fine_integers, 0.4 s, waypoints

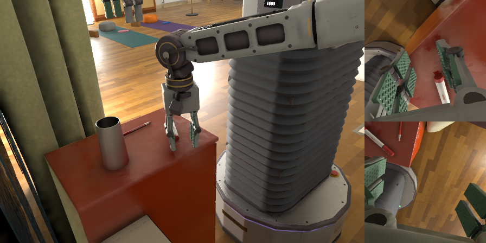R 528 -254 293, 0 0 -100, 0 -100 0, 112. L 557 39 37, -1 0 -100, 88 -47 0, 45. Camera 911 516 430, -52 -69 -50, -78 62 -5
52762,-25377,29296,-31412,0,37,11191,55732,3929,3650,-26892,-16217,85,4457

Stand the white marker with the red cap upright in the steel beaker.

52781,-25453,29266,-31413,-1,37,11189,55068,93,2777,-26975,-16046,80,3757
